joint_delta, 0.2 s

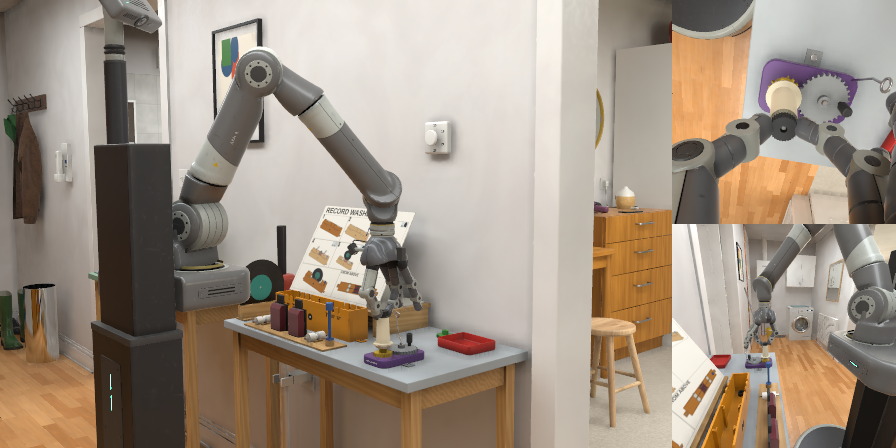R joints 69 22 34 122 -32 47 -42, 402 -278 135, 0 0 -100, 99 13 0, 17, tips 0 -21 175, 30 98 175, 0 19 177, -30 98 175. Torso joints 756. Camera -768 -1559 501, 62 78 -9, 78 -63 -1

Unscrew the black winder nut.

R542515553497458518264485t500520491i500500500m500471486r500500500
